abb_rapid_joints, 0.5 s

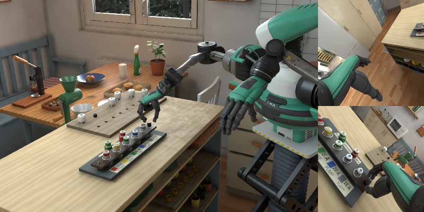R joints 94 100 -93 132 -130 77 -101, 401 -423 79, 0 -2 -100, 76 -65 1, 26, tips 15 26 125, 24 67 125, 7 68 125, -10 41 64, -22 39 57. L joints 109 58 -67 121 80 -98 60, 443 171 298, 0 0 -100, -100 0 0, 96, tips 15 12 123, 21 -106 124, 4 -106 125, -13 -107 122, -28 -104 102. Torso joints 260. Base. Camera 1123 884 747, -47 -80 -38, -86 52 -2
T_ROB_R: MoveAbsJ [94.1,99.7,-93.2,132.2,-130.3,77.4,-101.4], vmax, fine, tool0;
T_ROB_R: g_MoveTo 26.4;
T_ROB_R: Set_thumb [15.2,26.1,124.6];
T_ROB_R: Set_index [24.1,67.3,125.1];
T_ROB_R: Set_middle [6.7,67.8,125.0];
T_ROB_R: Set_ring [-9.9,40.7,63.9];
T_ROB_R: Set_little [-21.7,39.0,57.1];
T_ROB_L: MoveAbsJ [108.5,57.8,-67.2,121.3,79.8,-97.9,60.2], vmax, fine, tool0;
T_ROB_L: g_MoveTo 96.0;
T_ROB_L: Set_thumb [15.1,12.0,123.1];
T_ROB_L: Set_index [21.1,-105.7,124.2];
T_ROB_L: Set_middle [4.0,-106.2,125.3];
T_ROB_L: Set_ring [-12.5,-106.9,121.5];
T_ROB_L: Set_little [-28.1,-104.4,102.2];
Set_torso [259.8];
Set_base [0.0,0.0,0.0];

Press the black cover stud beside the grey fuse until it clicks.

T_ROB_R: MoveAbsJ [94.3,99.3,-92.8,130.6,-128.8,77.1,-102.1], vmax, fine, tool0;
T_ROB_R: g_MoveTo 13.2;
T_ROB_R: Set_thumb [15.3,34.2,124.6];
T_ROB_R: Set_index [24.2,61.5,125.1];
T_ROB_R: Set_middle [6.7,60.7,125.1];
T_ROB_R: Set_ring [-10.0,40.6,65.6];
T_ROB_R: Set_little [-21.1,38.9,59.6];
Set_base [0.0,-0.1,0.0];
